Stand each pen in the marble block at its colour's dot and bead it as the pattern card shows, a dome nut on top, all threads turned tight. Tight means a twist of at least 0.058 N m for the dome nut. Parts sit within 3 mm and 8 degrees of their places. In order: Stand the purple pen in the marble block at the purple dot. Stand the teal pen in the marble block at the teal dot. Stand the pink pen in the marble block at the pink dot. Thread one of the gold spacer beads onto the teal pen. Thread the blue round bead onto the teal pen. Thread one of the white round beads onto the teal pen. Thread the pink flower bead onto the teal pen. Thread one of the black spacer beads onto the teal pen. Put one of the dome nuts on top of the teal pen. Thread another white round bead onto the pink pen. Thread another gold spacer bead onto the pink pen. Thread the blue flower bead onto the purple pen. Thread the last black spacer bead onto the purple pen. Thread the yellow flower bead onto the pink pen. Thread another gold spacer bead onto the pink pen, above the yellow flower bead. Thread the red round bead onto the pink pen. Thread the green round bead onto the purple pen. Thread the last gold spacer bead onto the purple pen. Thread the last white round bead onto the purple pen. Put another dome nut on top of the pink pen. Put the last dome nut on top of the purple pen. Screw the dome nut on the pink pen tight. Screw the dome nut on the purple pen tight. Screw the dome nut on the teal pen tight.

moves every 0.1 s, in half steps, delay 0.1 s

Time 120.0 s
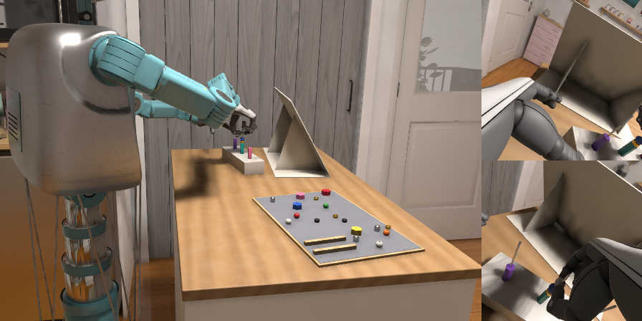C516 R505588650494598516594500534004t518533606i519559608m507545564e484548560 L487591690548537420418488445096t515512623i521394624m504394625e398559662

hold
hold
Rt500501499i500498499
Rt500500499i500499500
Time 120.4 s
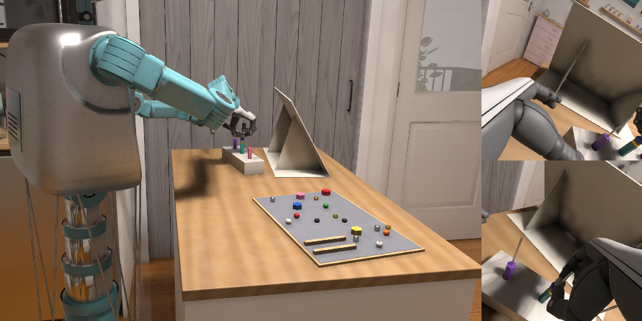C516 R505589650494598516594500534004t518533606i519559608m507545564e484548560 L487591690548537420418488445096t515512623i521394624m504394625e398559662

Rt500499500i500501500
Rt500498500i500502500
Rt500497501i500502500
Rt500497500i500503499
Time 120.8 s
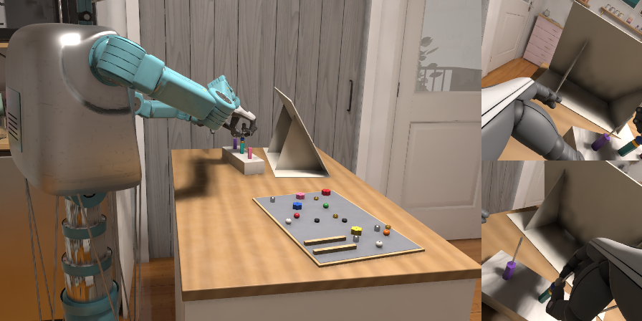C516 R505589650494598516594500534007t518531606i518561609m507545564e484548560 L487591690548537420418488445096t515512623i521394624m504394625e398559662

Rt499492501i499509499m500499504
Rt499492500i499510499m500499507
Rm500499507
Ri499503500m500500506
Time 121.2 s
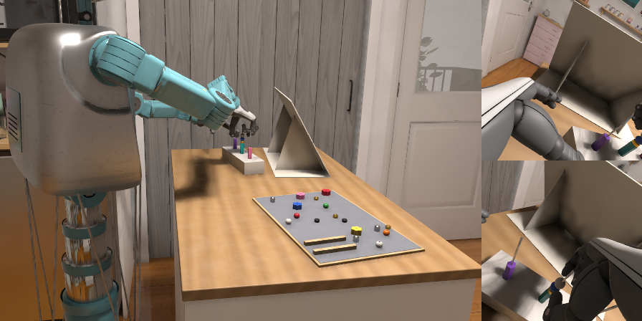C516 R505589650494598516594500534019t517523607i518571608m507543570e484548560 L487591690548537420418488445096t515512623i521394624m504394625e398559662

hold
hold
R500484500m500500501
R500458500
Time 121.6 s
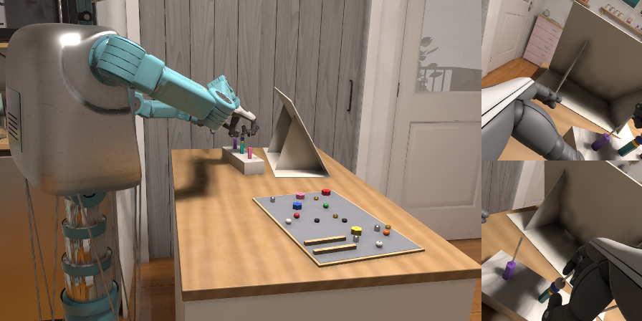C516 R504588650494598516594500534020t517522607i517571608m507544573e484548560 L487591690548537420418488445096t515512623i521394624m504394625e398559662

R500438500
R500430500e515464508
R500424500
R501418499499498501500
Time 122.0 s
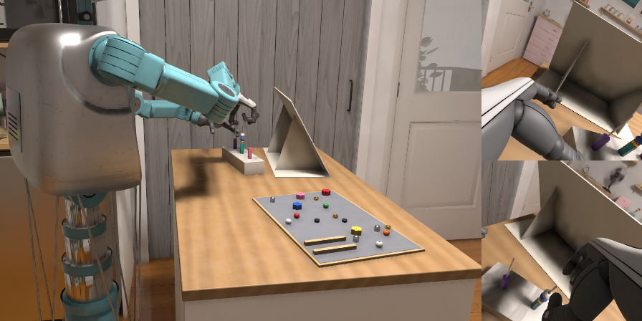C516 R505573650494598517594500534020t517522607i517571608m507543574e487541562 L487591690548537420418488445096t515512623i521394624m504394625e398559662

R503412492499496501500
R507402486499492499500
R510394481499488499500
R511390479500486500500
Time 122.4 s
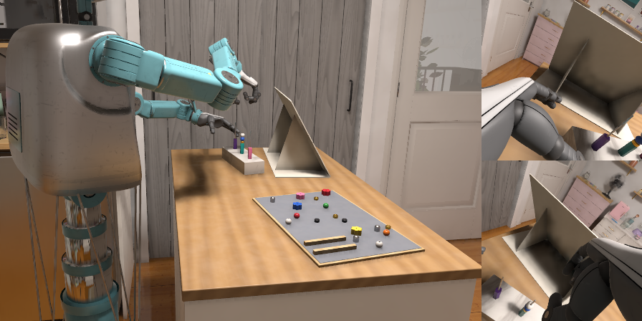C516 R506552648493599516592500539020t517522607i517571608m507543574e490532562 L487591690548537420418488445096t515512623i521394624m504394625e398559662

R518402466500486500500e533440474
R528422444500486500500e549438443
R539450420499486501500e555456420
R545478406500486503500e548492409
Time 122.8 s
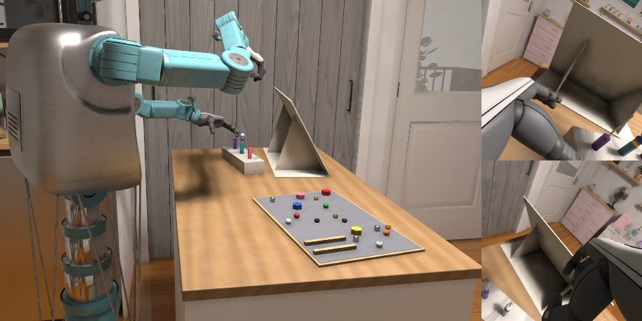C516 R511535637492599515587500549020t517522607i517571608m507543574e499521552 L487591690548537420418488445096t515512623i521394624m504394625e398559662

R549496401500488503500e540514403
R550502400499488501500
R550500400500488500500
R549502398500488500500
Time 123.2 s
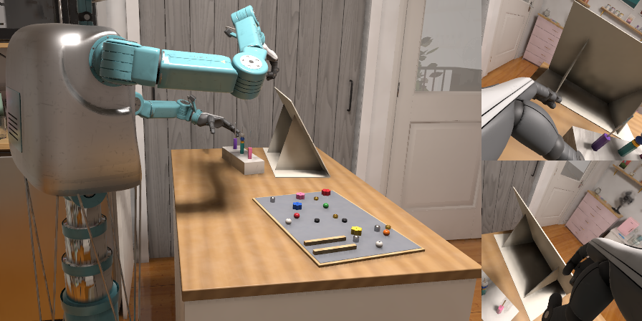C516 R522535615490598515583500556020t517522607i517571608m507543574e507524531 L487591690548537420418488445096t515512623i521394624m504394625e397559662

R549502398499488501500
R550500400499488501500
R550500400499488501500
R547500399499488501500
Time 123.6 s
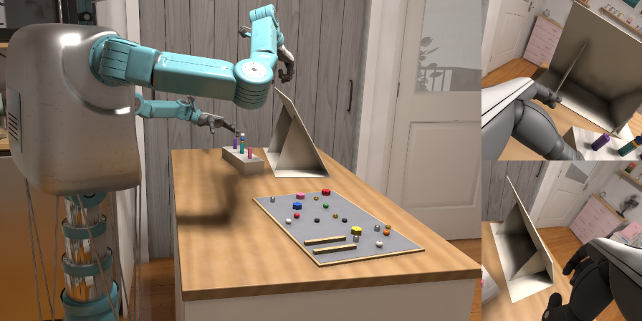C516 R533535594489598513577500564020t517522607i517571608m507543574e508527511 L487591690548537420418488445096t515512623i521394624m504394625e397559662

R547500399500488500500
R550500400500488500500
R549510401500488500500
R545522406500488500500
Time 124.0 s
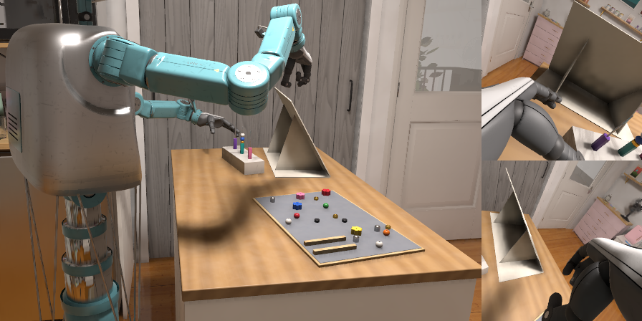C516 R543535572488598513571500570020t517522607i517571608m507543574e505527494 L487591690548537420418488445096t515512623i521394624m504394625e397559662

R537548424499490501500
R523580453499494501500
R511604477499496499500
R507612486
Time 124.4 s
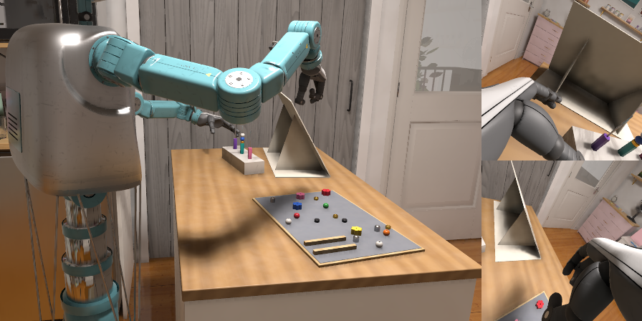C516 R549551561487598511567500574020t517522607i517571608m507543574e500531484 L487591690548537420418488445096t515512623i521394624m504394625e397559662

R505610490500498500500
R503610492
R503612492500498500500
R505612490
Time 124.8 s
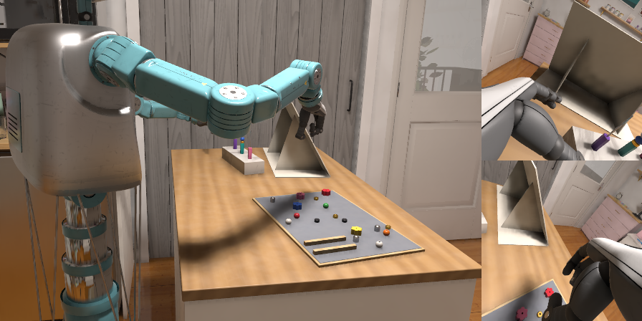C516 R550575559487598511566500575020t517522607i517571608m507543574e496538480 L487591690548537420418488445096t515512623i521394624m504394625e397559662

R505612490500498500500
R503612492500498500500
R505604493500498500500
R503588495499498499500
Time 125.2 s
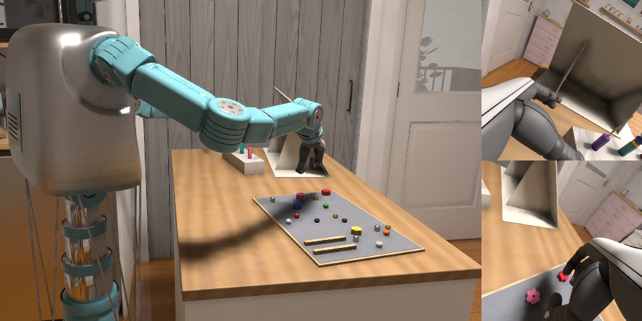C516 R551598557486598511564501576020t517522607i517571608m507543574e493546481 L487591690548537420418488445096t515512623i521394624m504394625e397559662

R502560496
R500528497
hold
hold
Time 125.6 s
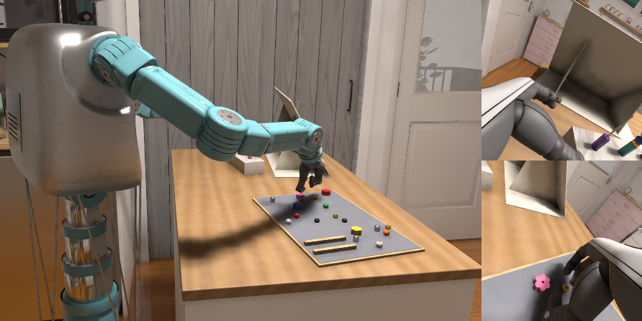C516 R551606557487599510564500577020t517522607i517571608m507543574e492549483 L487591690548537420418488445096t515512623i521394624m504394625e397559662

R488510511
R479522521503502500500
R480530520
R490528509
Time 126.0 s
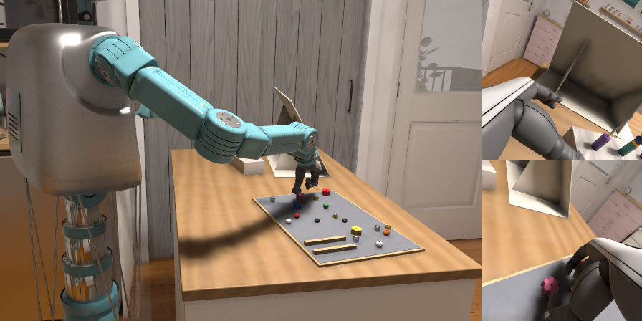C516 R548610560487598512565500576020t517522607i517571608m507543574e491552483 L487591690548537420418488445096t515512623i521394624m504394625e397559662

R496526501
R499520501
R500510500
R500504500
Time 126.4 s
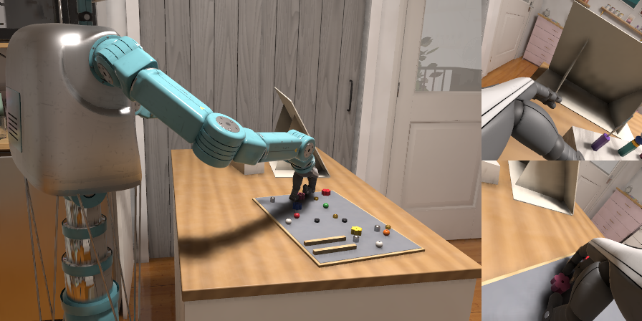C516 R547614560487598512565500576020t517522607i517571608m507543574e490553484 L487591690548537420418488445096t515512623i521394624m504394625e397559662

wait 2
Rt500503500i500497500
Rt500505500i500495500
hold
Ri500495500
